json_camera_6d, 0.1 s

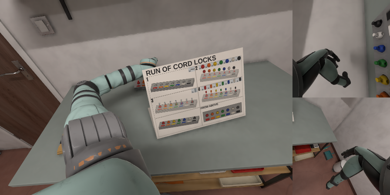R 434 190 67, 12 73 67, 88 -40 27, 81, tips 13 -10 103, 18 89 104, 3 90 105. L 23 -192 789, -26 12 96, -54 81 -25, 24, tips 14 -16 91, 13 -68 91, 5 -37 63. Base. Head 62 39. Camera 516, -13 -72 -68
{"right": {"position": [0.434, 0.190, 0.067], "rotation": [-0.460, -0.561, 0.688, 0.879, -0.395, 0.266], "gripper": 0.081, "thumb": [0.013, -0.010, 0.103], "index": [0.018, 0.089, 0.104], "middle": [0.003, 0.090, 0.105]}, "left": {"position": [0.023, -0.192, 0.789], "rotation": [0.801, 0.580, 0.149, -0.538, 0.806, -0.247], "gripper": 0.024, "thumb": [0.014, -0.016, 0.091], "index": [0.013, -0.068, 0.091], "middle": [0.005, -0.037, 0.063]}, "base": [0.000, 0.000, 0.000], "head": [1.091, 0.688]}

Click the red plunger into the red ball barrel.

{"right": {"position": [0.434, 0.190, 0.067], "rotation": [-0.460, -0.561, 0.688, 0.879, -0.395, 0.266], "gripper": 0.081, "thumb": [0.013, -0.010, 0.103], "index": [0.018, 0.089, 0.104], "middle": [0.003, 0.090, 0.105]}, "left": {"position": [0.019, -0.194, 0.790], "rotation": [0.767, 0.606, 0.210, -0.573, 0.794, -0.203], "gripper": 0.021, "thumb": [0.014, -0.016, 0.091], "index": [0.014, -0.063, 0.091], "middle": [0.005, -0.037, 0.062]}, "base": [0.000, 0.000, 0.000], "head": [1.089, 0.687]}
